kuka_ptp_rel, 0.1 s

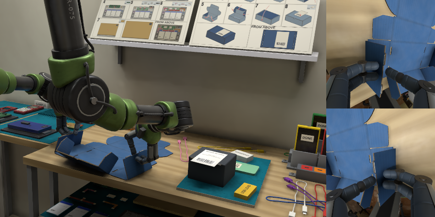R joints 11 3 77 63 -93 76, 469 -136 872, 4 41 -91, -2 -91 -41, 13, tips 0 -18 129, 12 14 130, -12 11 129. L joints 15 7 72 61 -100 71, 481 173 874, 2 -41 -91, -5 -91 41, 12, tips 0 18 130, 12 -12 129, -12 -11 128. Torso joints 773. Base. Camera -387 -789 1308, 81 53 -24, 56 -83 5

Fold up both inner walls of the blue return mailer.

R: PTP_REL {A1 -0.72, A2 0.55, A3 -1.98, A4 1.22, A5 0.87, A6 -1.12}
R: GRIP(17.4)
R: SET_index({index_x 0.0, index_y 0.5, index_z -1.2})
R: SET_middle({middle_x 0.0, middle_y 1.9, middle_z 0.5})
L: PTP_REL {A1 -0.71, A2 0.49, A3 -1.97, A4 1.00, A5 0.85, A6 -1.16}
L: GRIP(18.5)
L: SET_middle({middle_x 0.0, middle_y -1.3, middle_z 0.8})
